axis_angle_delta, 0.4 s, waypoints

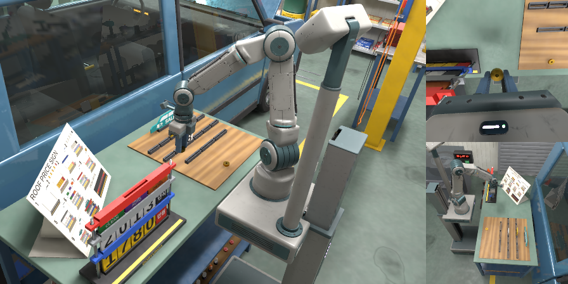R 393 125 1091, 0 0 -100, 5 -100 0, 29. Base. Camera -256 1067 1905, 40 -72 -56, -84 -53 9

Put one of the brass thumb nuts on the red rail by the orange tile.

position: -2.7 7.3 6.3; rotation: 0.00 0.02 1.00 17.3; gripper: 0.0
